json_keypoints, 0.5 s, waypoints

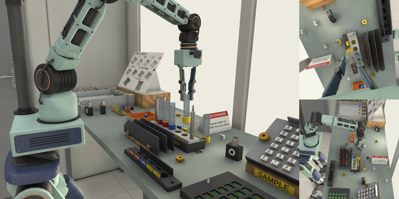R 512 -103 196, 1 0 -100, -100 -8 -1, 25. Base. Camera -27 -887 383, 42 88 -21, 90 -43 0
{"arm": {"points": [511.1, -103.0, 316.3, 534.3, -101.6, 196.4, 489.2, -105.2, 196.2]}, "base": [0.0, 0.0, 0.000]}

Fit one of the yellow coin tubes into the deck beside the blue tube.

{"arm": {"points": [472.5, -105.0, 296.3, 493.6, -103.5, 176.5, 453.1, -106.7, 176.2]}, "base": [-0.6, 0.0, 0.000]}
